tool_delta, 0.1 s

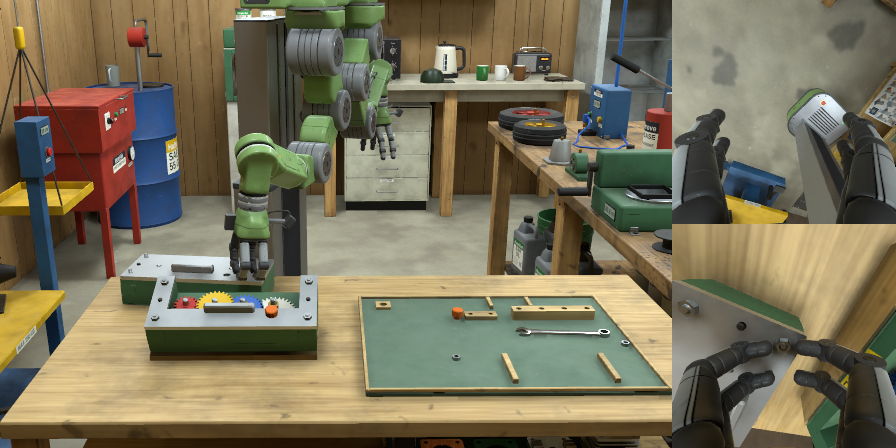R -185 567 1395, -11 99 -4, 32 0 -95, 21, tips 18 -18 131, 18 19 131, -18 18 130, -18 -18 130. L 136 519 2381, 0 100 0, 41 0 -91, 126, tips 18 74 147, 18 -74 147, -18 -74 147, -18 74 147. Base. Camera 1498, 0 31 95, 100 0 0

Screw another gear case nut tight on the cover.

R502509500494500447500t500500500i500500500m500499499r500501499 L500500500500500500500 B500500500
